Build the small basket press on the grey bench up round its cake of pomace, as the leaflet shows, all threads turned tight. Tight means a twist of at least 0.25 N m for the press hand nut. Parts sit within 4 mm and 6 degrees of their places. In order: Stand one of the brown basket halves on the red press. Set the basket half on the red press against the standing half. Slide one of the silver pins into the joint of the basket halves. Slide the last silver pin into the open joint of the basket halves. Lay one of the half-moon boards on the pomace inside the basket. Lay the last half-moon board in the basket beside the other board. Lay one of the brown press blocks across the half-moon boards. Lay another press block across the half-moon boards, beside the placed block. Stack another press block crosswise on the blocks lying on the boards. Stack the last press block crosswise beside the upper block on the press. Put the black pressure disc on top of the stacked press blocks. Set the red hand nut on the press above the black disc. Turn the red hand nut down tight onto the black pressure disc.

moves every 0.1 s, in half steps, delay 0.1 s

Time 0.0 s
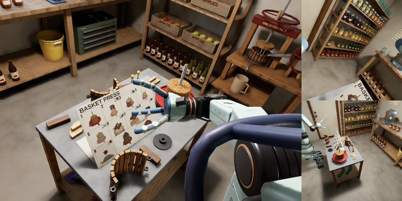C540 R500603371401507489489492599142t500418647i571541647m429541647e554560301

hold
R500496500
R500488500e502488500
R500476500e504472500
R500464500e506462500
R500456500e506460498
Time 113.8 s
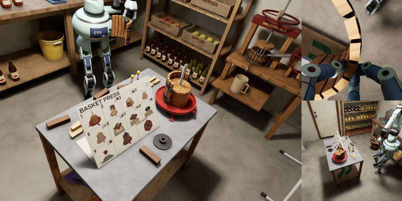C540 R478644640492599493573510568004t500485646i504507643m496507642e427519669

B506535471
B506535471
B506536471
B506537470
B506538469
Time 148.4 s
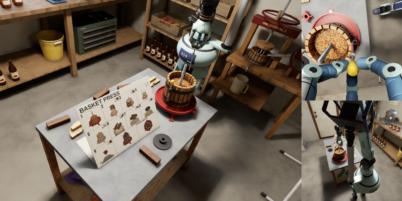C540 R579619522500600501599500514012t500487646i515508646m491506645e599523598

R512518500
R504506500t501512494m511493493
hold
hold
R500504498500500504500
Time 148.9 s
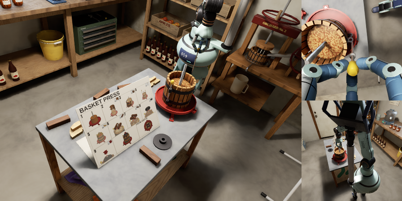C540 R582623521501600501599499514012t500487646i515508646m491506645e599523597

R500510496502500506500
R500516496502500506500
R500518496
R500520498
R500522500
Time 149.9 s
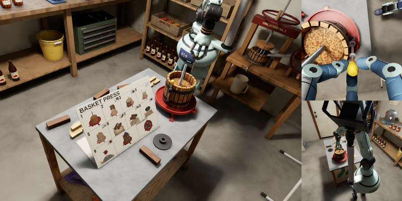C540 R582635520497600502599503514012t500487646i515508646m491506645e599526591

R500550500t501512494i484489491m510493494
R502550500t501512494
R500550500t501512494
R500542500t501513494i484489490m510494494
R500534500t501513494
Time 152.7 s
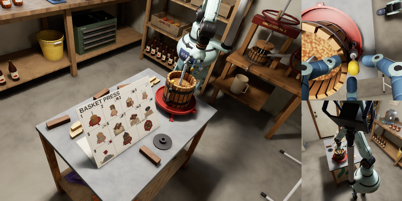C540 R582655520496600502599503514038t500473646i523514647m477513647e596532580

R500478502
R498464502
R492454504
R472456515498502500500
R449464527492508502500
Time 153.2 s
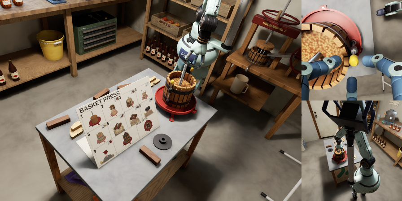C540 R580646521496600501599504514038t500473646i523514647m477513647e597529585

R423474544480518507500
R405484555468528511500
R401502557464534513500
R403524555466536515500
R407546550478538509500
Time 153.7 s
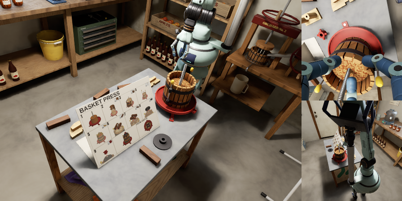C540 R557642534486597479599512489038t500473646i523514647m477513647e595522601

R413564546492540500500
R423582542506540492500
R435594536516540482500
R447594529527538471500
R461586523535532465500
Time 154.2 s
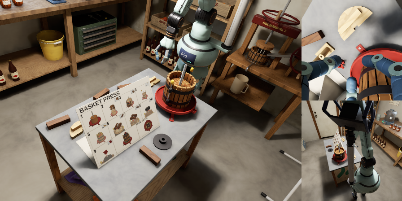C540 R536663546487598486588505454038t500473646i523514647m477513647e580529594

R470584517539528461500
R476578513537522463500
R482572508531514469500
R486566506523508477500
R492558504514504488500
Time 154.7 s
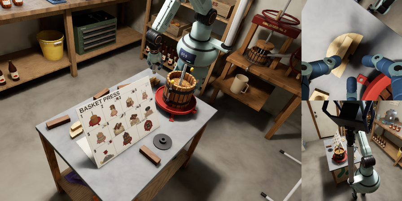C540 R530684550520596518577496436038t500473646i523514647m477513647e558554577

R496548502504500494500
R500528502
R500508502500500502500
hold
R500500498500500500500
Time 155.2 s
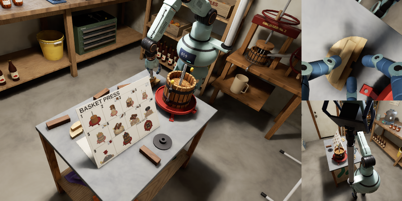C540 R529693551524594522576496435038t500473646i523514647m477513647e552565573

hold
R500500500
R500502500
R498518500
R496536498
R496542498
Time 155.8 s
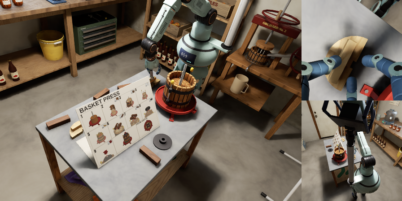C540 R529694551525594522576495435038t500473646i523514647m477513647e552567573

R498540500
R500536500
R500530500
R500516500
hold
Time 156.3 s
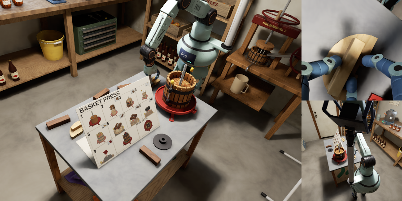C540 R528705551525594522576495435038t500473646i523514647m477513647e549575570

hold
Rt500505500i495497499m503498500
R500500500500498500500
Rt500505500i495497500m504498500
Rt500499500i496497500m504498500
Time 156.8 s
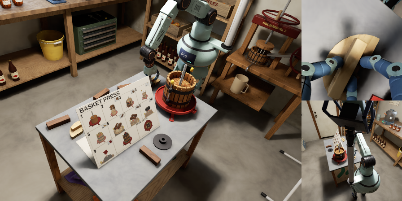C540 R528705551524594522577495436030t500477647i520512646m480512646e549575570

Ri501500500m504498500
Ri501500500m504497500
Rm504497500
Rm504497500
Rt500502499i497498499m502498499
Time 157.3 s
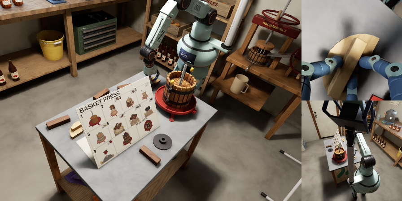C540 R528705551524594522577495436028t500475647i519511647m485510647e549575570

Rt500507498i492495497m506496496
Rt500511496i487493494m511493493
Rt500511496i488493494m511493493
R500500500t500512495m509492495
Ri496494498m505492497
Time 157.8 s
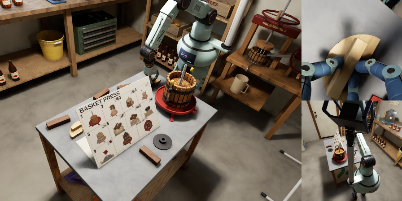C540 R528705551524594522577495436016t500477646i510509643m492508643e549575570

Rt500512495i498493498m503492497
Ri499493498
hold
R500496500t500511496i499492498m502491497
R500474500
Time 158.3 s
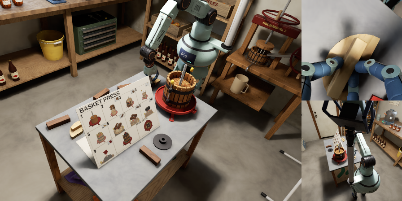C540 R528705551524594522577495436015t500477646i510508644m492508644e549575570

R500448498
R506432494500504500500
R512422488500508500500t500513495i500494499m501491498
R517408480500520500500
R521396471500534498500
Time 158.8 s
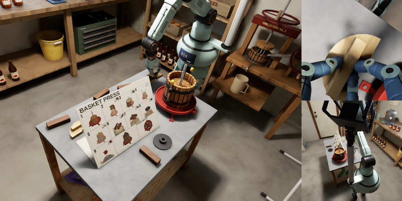C540 R530689549525595521574495432016t500476647i510507644m491507644e553564573

R523394471500550498500
R523398473500560498500t500514494i501493498m500491497
R521406475500564498500
R521412477500566498500
R519414475500566498500
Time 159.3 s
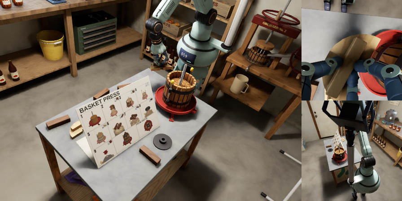C540 R536661541532595505530494405016t500476647i510507644m491507644e562547582

R521414477500566498500i502493499m500491498
R521416475498566498500
R523416475498566498500
R525416473500566498500
R527420471500564498500t500512495i494496496m507495495
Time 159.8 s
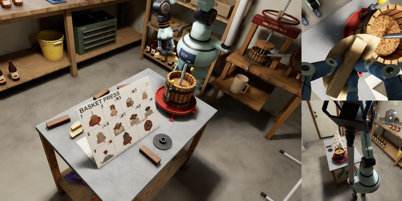C540 R543638534530594483468493406016t500476647i511507644m491506644e574532594

R529420469498564500500
R531422467498564500500
R535426463500566500500i496494497m504493497
R539432461500564500500
R539444459498558500500
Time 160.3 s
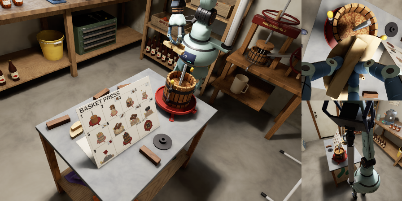C540 R551616524514594468419492442014t500476646i509508642m494508643e590522605

R535460461498550500500
R533472463498542500500
R533482465500536500500
R533494465500534500500i497493498m503492497
R533502465498534500500
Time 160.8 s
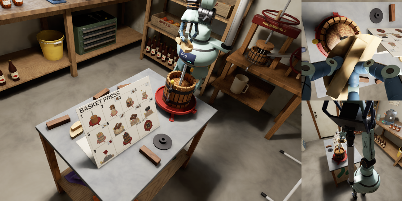C540 R560608513499593464402491480014t500476646i509508643m494507643e597520609

R533510463498538500500
R535516463500540500500
R533520465500538500500
R527524469498536502500i496495497m505494497
R523530473498534502500
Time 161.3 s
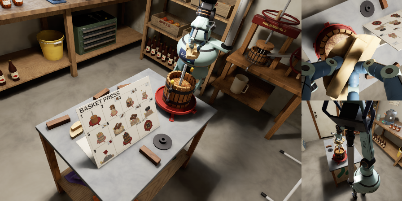C540 R569612503486593466402491515014t500476646i509507643m493507643e599521603

R519536477500534500500
R515548480500538500500
R512560482500542502500
R506578486500544502500
R500592490498542500500
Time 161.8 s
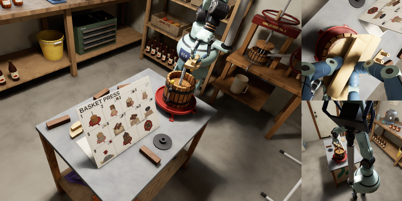C540 R573625498474593474414490549014t500476646i509508643m494508643e601526591

R498588494498532500500
R498576498500520500500
R500562500500510500500
R500546500500504500500
R500526500500502500500
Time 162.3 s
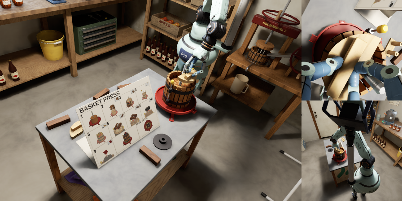C540 R573647496469593480426490567014t500476646i509508643m494508643e600534577

R500508500
Rm504493496
hold
hold
R496506504498500500500
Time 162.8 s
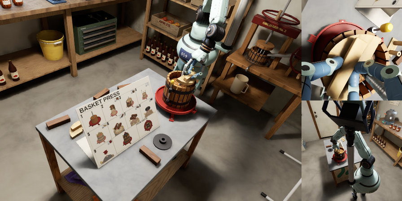C540 R572649496469593480427490567014t500476646i508508643m494507643e600535575

R492514506496502498500
R494518504
R498520502
R502524500
R502526498
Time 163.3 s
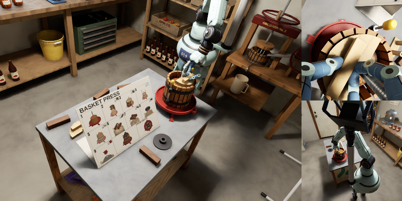C540 R571653497470593478427492568014t500476646i508508643m494507643e599536574

R502528498
R502530498
R500528500
R498526502
R498520502
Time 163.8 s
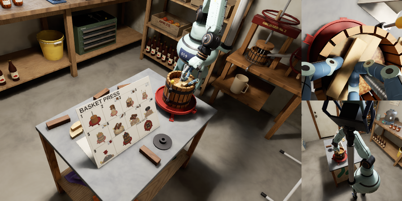C540 R572661497470593479427492568014t500476646i508508643m494507643e598540570

R496514502
hold
hold
hold
R500502500t500505498i498496498m502496498
Rt500499500i500499500m500499500
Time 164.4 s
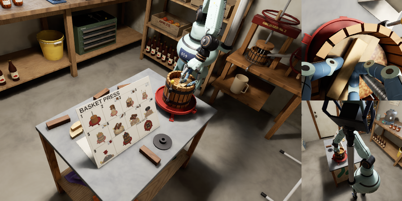C540 R571664497470593478427492568014t500477646i508508643m493508643e597541568

Rt500498500i502501500m498501500
Rt500496500i503502500m497502500
hold
Rt500498500
Ri502500500
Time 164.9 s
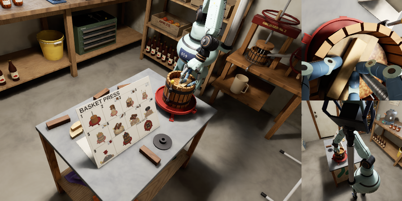C540 R571664497470593478427492568021t500474646i511510643m491510643e597542568

Rt500498500
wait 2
Rt500498501
hold
R500498498
R500496498
R500486500
R500474500
R500460500t500502500i504502501m494502501
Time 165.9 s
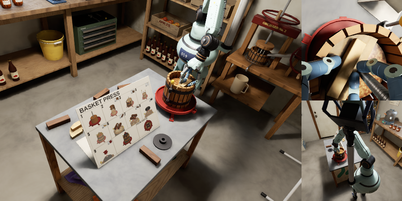C540 R571662497470593478427492568023t500472646i512510643m490510643e598541569

R500446500t500504500
R500430502i505502502m492502502
R500418500i505501502m494501502
R500406500i505500502m495501502
R500394500m496500501
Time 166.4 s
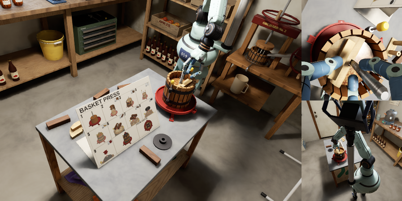C540 R571646497470593478427492568029t500475647i517512645m483512645e599534578

R500398500i503500501
R500418500
R500446500
R500478500
hold
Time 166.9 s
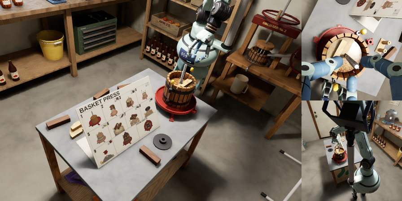C540 R571622498470593478427492568033t500475647i521512646m479512646e601527588

hold
hold
hold
R498500498
hold
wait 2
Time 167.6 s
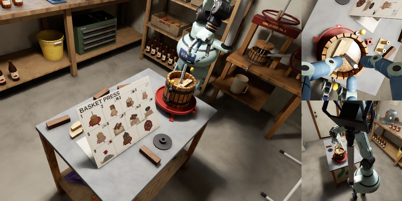C540 R571622497470593478427492568033t500475647i521512646m479512646e601527588

B500499501
B499497503
B498494506
R500500502 B498491510
B497488513
B496485516
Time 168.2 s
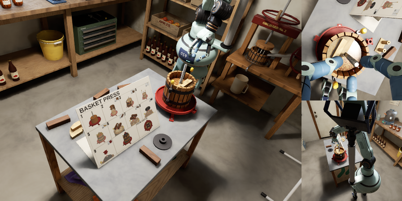C540 R572622499470593478426492567033t500475647i521512646m479512646e600527590

B496482519
B495479522
B494476525
B494474527
B493472530
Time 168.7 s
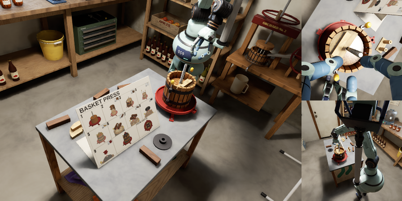C540 R576622505472593476421492561033t500475647i521512646m479512646e597527598

B493470532
B493468534
B492466536
B492464537
B492463539
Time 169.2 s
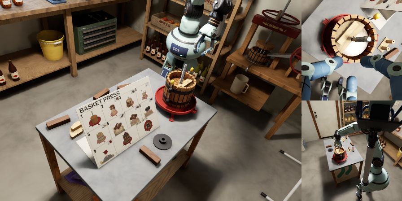C540 R581622515475593472414492551033t500475647i521512646m479512646e591527611

B491462540
B491461541
B491461541
B491461541
B491461541
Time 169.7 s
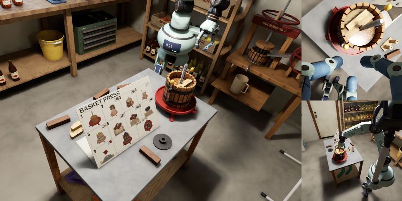C540 R586622530480593469407492537033t500475647i521512646m479512646e580527625

B492461541
B492462540
B492463539
B492464538
B492465537
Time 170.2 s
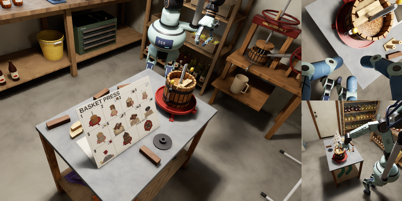C540 R588622544485593466403492522033t500475647i521512646m479512646e568527638

B492466536
B492468534
B493470532
B493472530
B494474527
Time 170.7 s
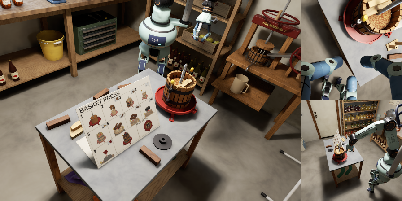C540 R588622557489593464401492508033t500475647i521512646m479512646e556527647

B494476525
B495479523
B496482520
B496484516
B497487513
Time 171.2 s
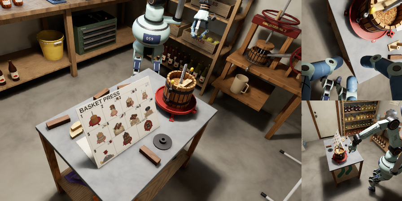C540 R587622566493593463400492499033t500475647i521512646m479512646e547527653

B498491510
B498494506
B499497503
hold
B501497503
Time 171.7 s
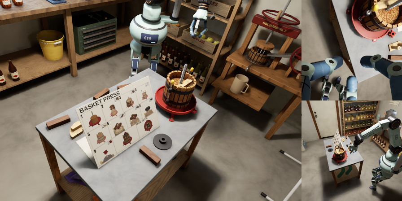C540 R587622569494593463400492496033t500475647i521512646m479512646e543527654

B501494506
B502491509
B503488511
B504485514
B505483516
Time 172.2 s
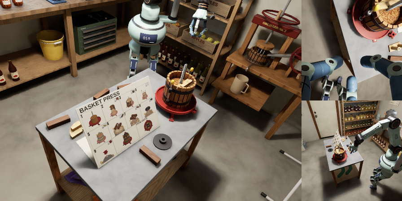C540 R586622570495593463401492493033t500475647i521512646m479512646e540527654

B505480519
B506478521
B507476524
B507473526
B508471528
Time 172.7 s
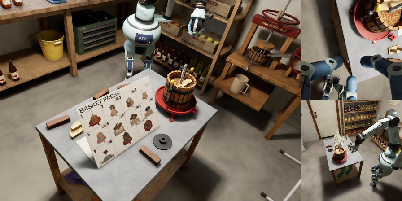C540 R584622571498593463401492486033t500475647i521512646m479512646e532527651

B508470529
B509468531
B510466533
B510464534
B510463535
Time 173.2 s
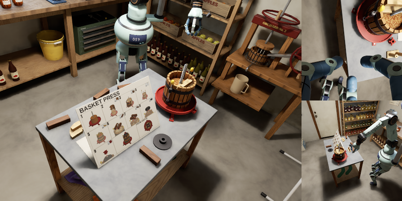C540 R581622573502593463404492475033t500475647i521512646m479512646e520527647

B510463536
B511463537
B511462537
B511461538
B511461538
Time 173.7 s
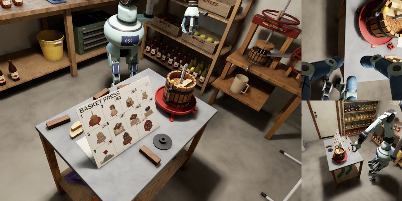C540 R577622575507593463408492461033t500475647i521512646m479512646e506527639

B511461538
B511462537
B511462536
B511463536
B510464535
